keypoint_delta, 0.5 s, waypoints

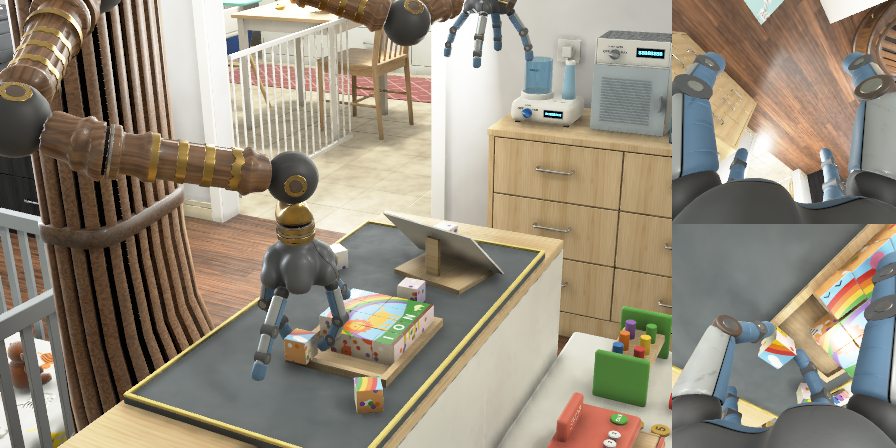R -80 742 1358, 2 100 4, 88 0 -48, 46, tips 0 -33 179, 139 0 163, 0 33 179, -139 0 164. L 384 511 2456, 0 100 0, -39 0 -92, 195, tips 0 110 179, 110 0 179, 0 -110 179, -110 0 179. Base. Camera 801, -1 37 93, 100 4 0

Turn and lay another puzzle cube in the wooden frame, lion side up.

R497493493501499494493500499t500501500i506500494m500498500r493500495 L500500500500500500500501500 B500500500
